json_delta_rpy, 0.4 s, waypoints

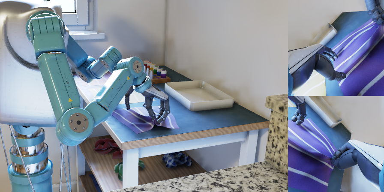R 441 -245 34, 0 0 -100, 100 7 0, 0, tips 17 44 122, 21 57 125, 4 55 124. L 426 -58 21, 0 0 -100, -100 -8 0, 58, tips 15 -11 124, 21 -83 125, 4 -83 125. Base. Camera 34 -1385 508, 29 91 -31, 96 -29 2

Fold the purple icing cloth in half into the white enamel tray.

{"right": {"position": {"x": -0.1, "y": -0.1, "z": -0.2}, "thumb": {"thumb_x": 1.0, "thumb_y": 19.0, "thumb_z": -9.0}, "index": {"index_x": -0.8, "index_y": -15.9, "index_z": -7.0}, "middle": {"middle_x": 0.0, "middle_y": -5.2, "middle_z": -2.3}}, "left": {"position": {"x": 0.1, "y": -1.0, "z": -7.5}, "thumb": {"thumb_x": 0.1, "thumb_y": -0.6, "thumb_z": 0.0}, "index": {"index_x": 0.0, "index_y": -0.2, "index_z": 0.0}, "middle": {"middle_x": 0.0, "middle_y": -0.2, "middle_z": 0.0}}}
